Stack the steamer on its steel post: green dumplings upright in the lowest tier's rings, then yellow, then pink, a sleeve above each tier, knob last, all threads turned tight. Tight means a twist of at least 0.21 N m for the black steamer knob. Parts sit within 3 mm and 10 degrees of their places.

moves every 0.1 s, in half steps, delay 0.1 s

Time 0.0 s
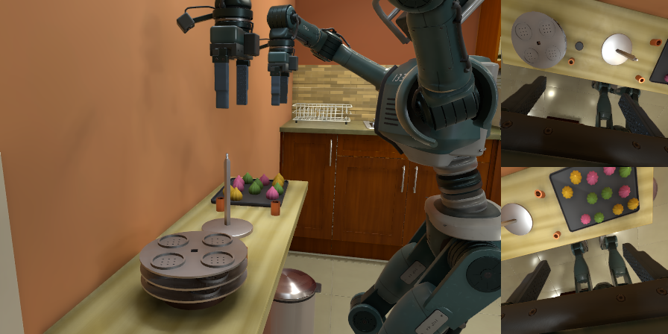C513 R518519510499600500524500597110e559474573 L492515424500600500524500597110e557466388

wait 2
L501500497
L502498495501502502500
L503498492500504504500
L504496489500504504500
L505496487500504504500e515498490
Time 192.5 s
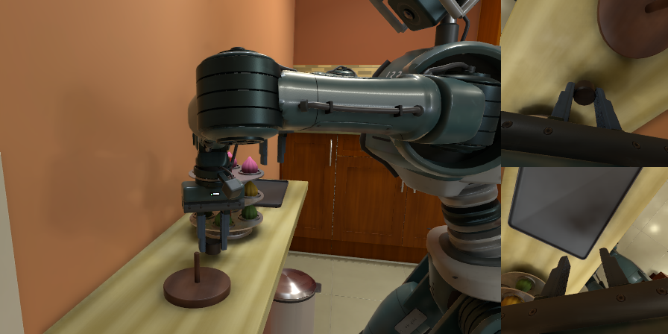C513 R514559509500600499585500553046e570504560 L483579418500600500404500471030e498506347

L505418506500480500500
L506420508499472498500
L507428510499468498500
L509434513500466500500
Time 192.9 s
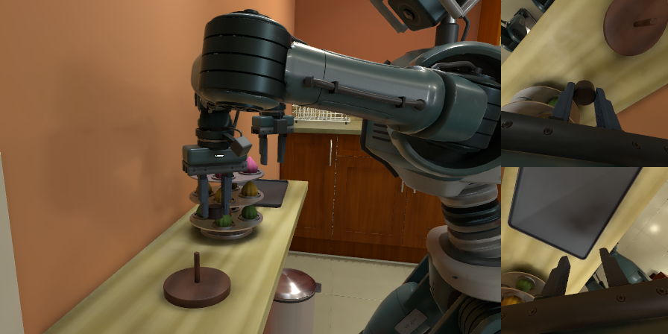C513 R514559509500600499585500553046e570504560 L484562420500600500412500453030e499498347

L513438518500466500500
L517440521500466500500
L519444524500466500500
L519448531502466499500e503462525
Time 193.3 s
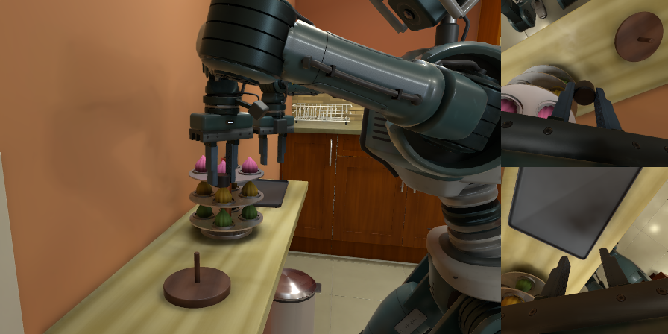C513 R514559509500600499585500553046e570504560 L487550423499600500425499434030e499492349

L521450534502466499500
L521452539499466498500
L515456544499466498500
L507458550500464500500
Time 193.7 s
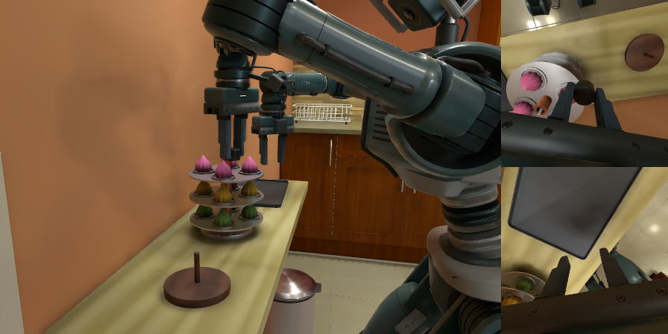C513 R514559509500600499585500553046e570504560 L491539431500600500445500417030e500484356

L499464556502466499500
L491470563502468499500
L480478568500472500500
L475486568500480500500
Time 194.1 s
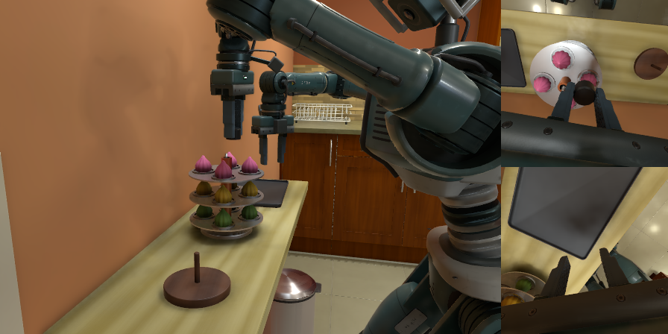C513 R514559509500600499585500553046e570504560 L489530447500600500470500404030e500478373

L480500550501490502500
L488510526501496502500
L494508510
L499502503
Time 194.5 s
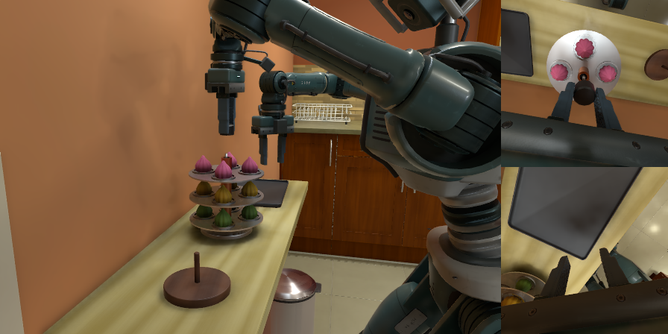C513 R514559509500600499585500553046e570504560 L486531454500600500476500403030e500479381

hold
hold
L500506500
L500516500
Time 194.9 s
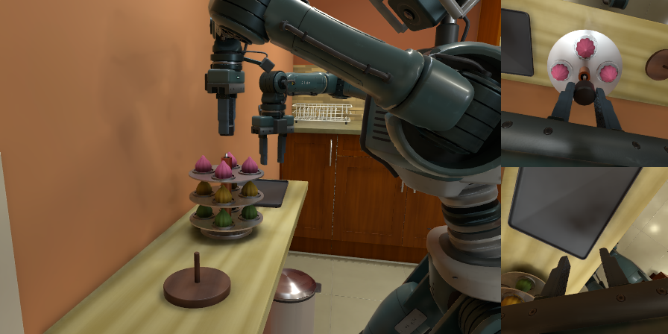C513 R514559509500600499585500553046e570504560 L486532454500600500475500403030e500479381

L497528499
L497536499
L500532500
L500522500
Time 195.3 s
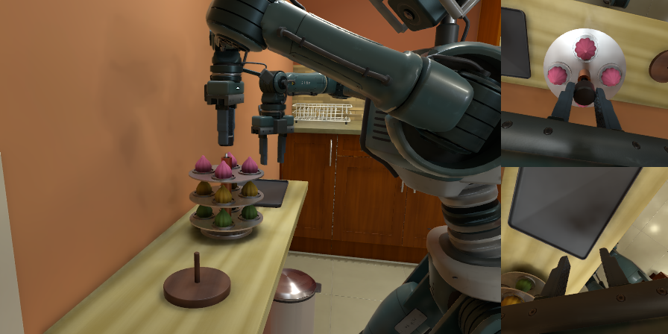C513 R514559509500600499585500553046e570504560 L486538454500600500475500403030e498481380

hold
L500502500
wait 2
L500502500
L500504500
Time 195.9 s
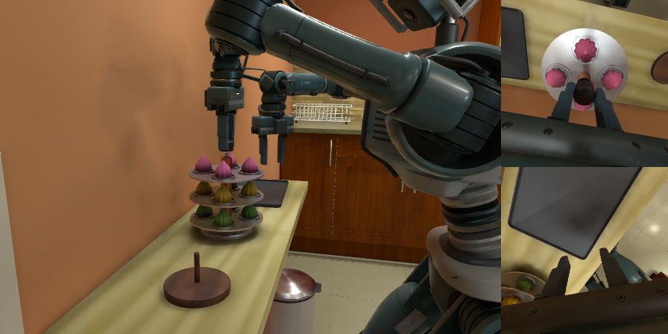C513 R514559509500600499585500553046e570504560 L486540454500600500475500403030e498482380

L500506500
L500506500
L500508500
L500508500
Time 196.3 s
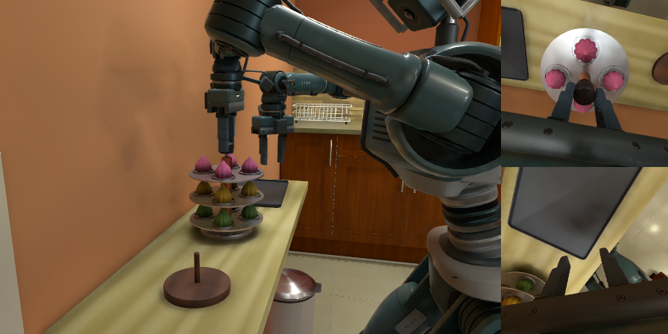C513 R514559509500600499585500553046e570504560 L486541454500600500475500403030e498483380

L500506500
L500504500
hold
hold
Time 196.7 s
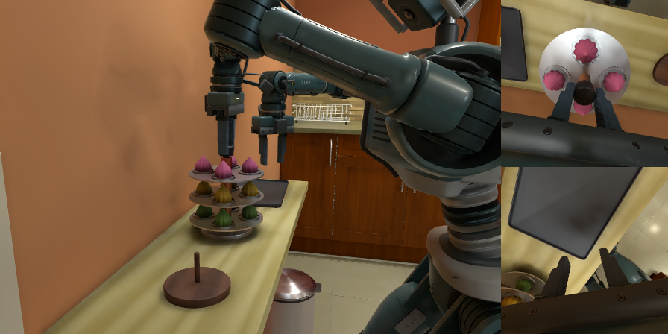C513 R514559509500600499585500553046e570504560 L486542454500600499475499403030e497484381

L500500500
hold
L500500500502506499500
L500502500500540500500
L500504500500574500500
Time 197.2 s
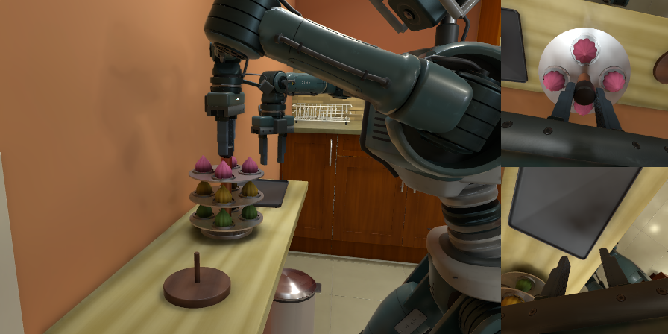C513 R514559509500600499585500553046e570504560 L486542454499600499463499407030e497484381

L500504500500588500500
L500504500500592500500
L500504500500592500500
L500504500501592502500
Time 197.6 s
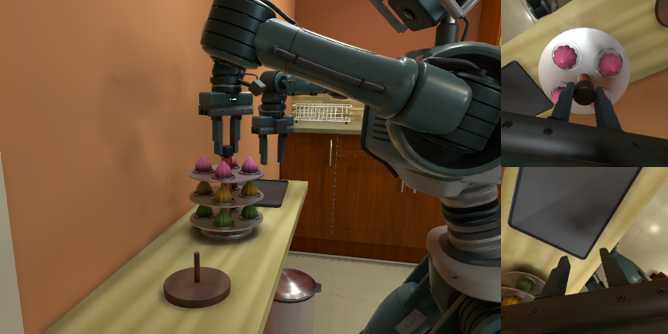C513 R514559509500600499585500553046e570504560 L486543454500600500412500452030e496488380

L500504500499592503500
L500504500499592503500
L500504500499594503500
L500504500499594503500
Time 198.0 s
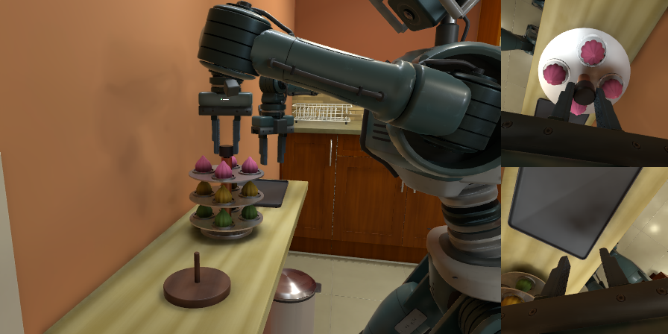C513 R514559509500600499585500553046e570504560 L486543454501600501402501521030e495492380

L500504500501592502500
L500504500501592502500
L500504500501592502500
L500504500501594502500
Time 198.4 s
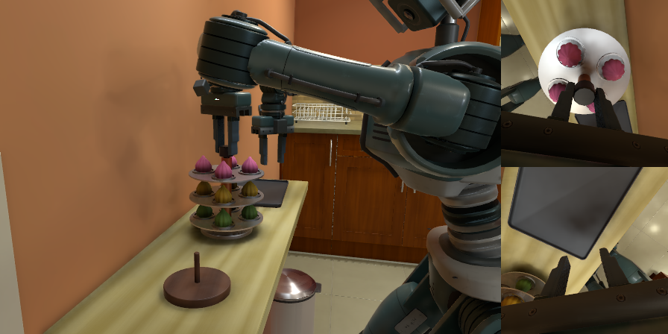C513 R514559509500600499585500553046e570504560 L486543454502600500439501579030e494495380

L500504500501592502500
L500504500501592502500
L500504500501592502500
L500504500501592502500
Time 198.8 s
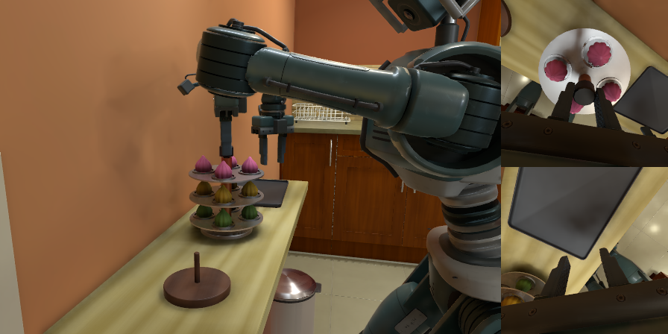C513 R514559509500600499585500553046e570504560 L486543454502600499505501600030e493498381

L500506500499594503500
L499504498498594501500
L499504498498592501500
L499504498498592501500
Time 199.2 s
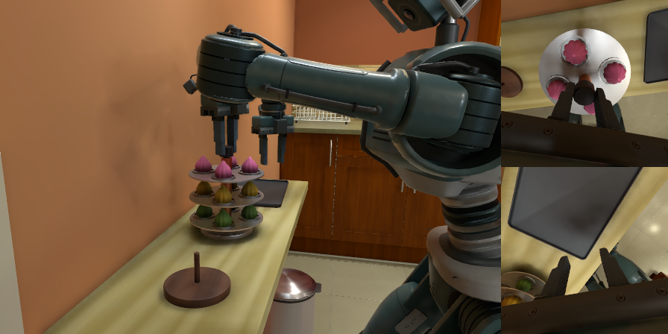C513 R514559509500600499585500553046e570504560 L486543454502600498562500578030e493499382

L499504498499586503500
L499504498499552503500
L499504498498518501500
hold
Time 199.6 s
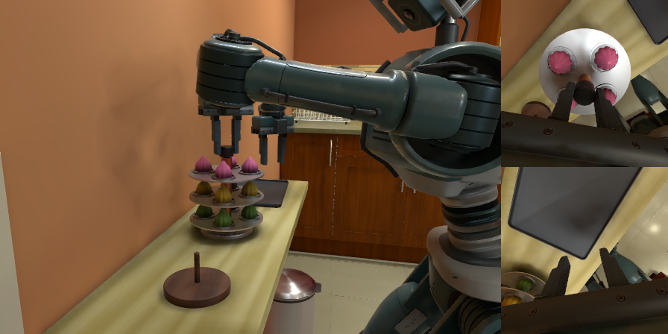C513 R514559509500600499585500553046e570504560 L486543454501600498592500539030e493501382

hold
L500500500500500500500
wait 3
L500500500500500500515
hold
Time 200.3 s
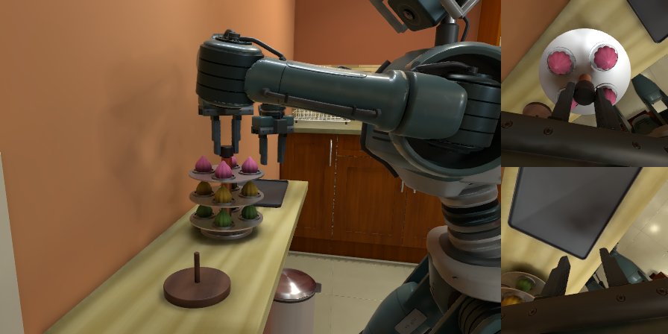C513 R514559509500600499585500553046e570504560 L486543454501600498592500538030e493501382

hold
hold
hold
L499502498501500502500
L499504498504496503500
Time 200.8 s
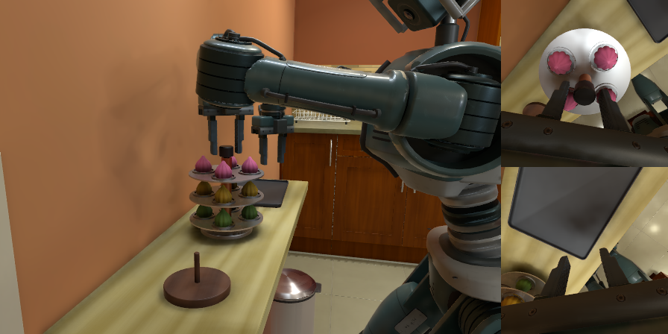C513 R514559509500600499585500553046e570504560 L486543454501600498592500538045e493501382

L499504498504464503500
L500502500502426499500
L500500500499406498500
L500500500500400500500
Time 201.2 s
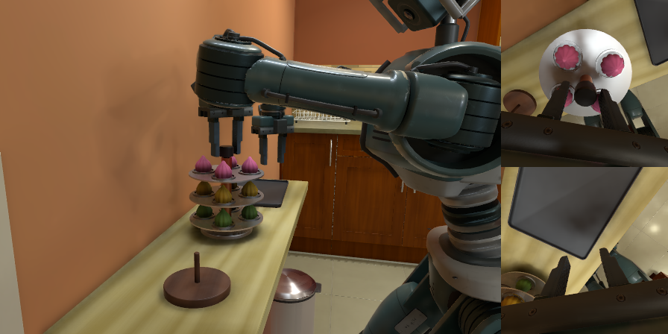C513 R514559509500600499585500553046e570504560 L486543454500600499565501576045e493500381

L500500500502400499500
L500500500502402499500
L500500500501402497500
L501500502501402497500
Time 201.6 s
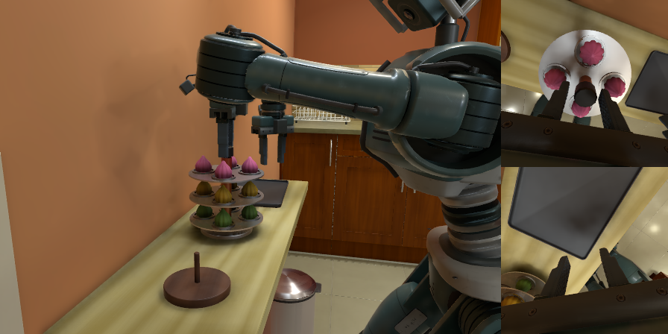C513 R514559509500600499585500553046e570504560 L486543454500600500494501600045e493499381

L500500500500400500500e504482498
L500500500500400500500
L500498500502400499500
L500500500502400499500
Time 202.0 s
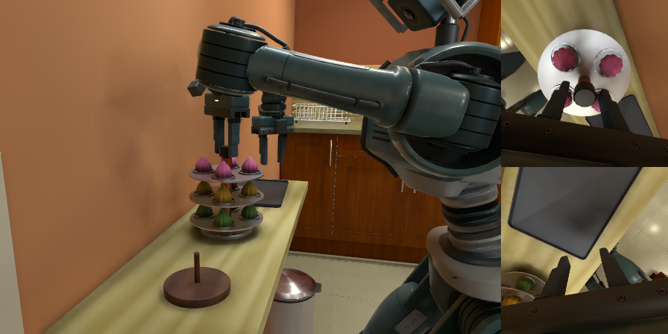C513 R514559509500600499585500553046e570504560 L486543454500600499433501574045e494496381

L500500500501402497500
L500500500501404497500
L500500500500436500500
L500500500500476500500
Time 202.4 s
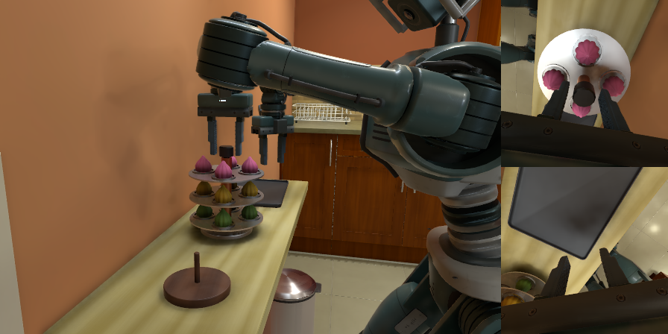C513 R514559509500600499585500553046e570504560 L486543454501600500400501509045e494495380

hold
L500500500500500500500
hold
L500500500500498500500
L500498500500466500500
L501498502500426500500
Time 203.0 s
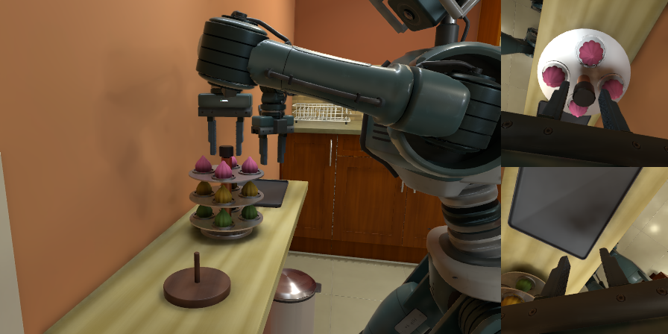C513 R514559509500600499585500553046e570504560 L486543454501600500400501502045e494494380

L501498502502406499500
L501498502502400499500
L500498500502400499500e505480497
L500500500499402498500
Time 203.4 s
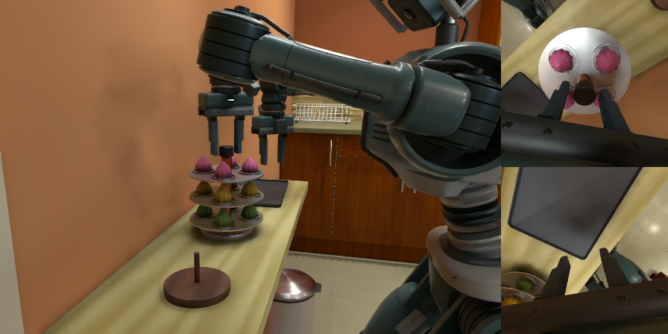C513 R514559509500600499585500553046e570504560 L486543454500600501423501436045e495491380

L500500500499402498500
L500500500502400499500
L500500500502400499500
L500500500502400499500
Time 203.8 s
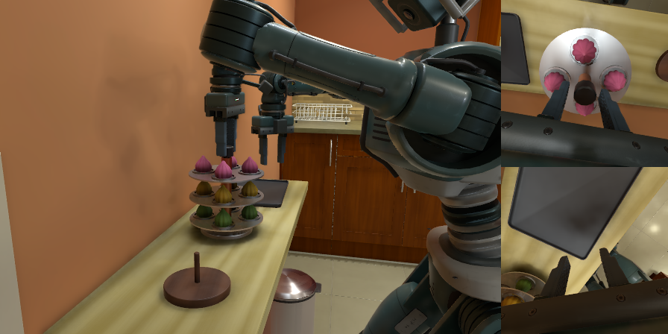C513 R514559509500600499585500553046e570504560 L486543454500600501479501402045e496488380

L500500500500402500500
L500500500499402498500
L500500500501400497500e510476502
L500500500502404499500
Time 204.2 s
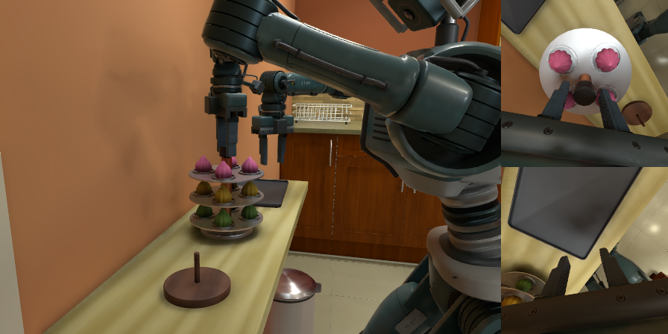C513 R514559509500600499585500553046e570504560 L486543454500600500552500415045e497485380

L500500500500434500500
L500500500500474500500
L500500500
hold
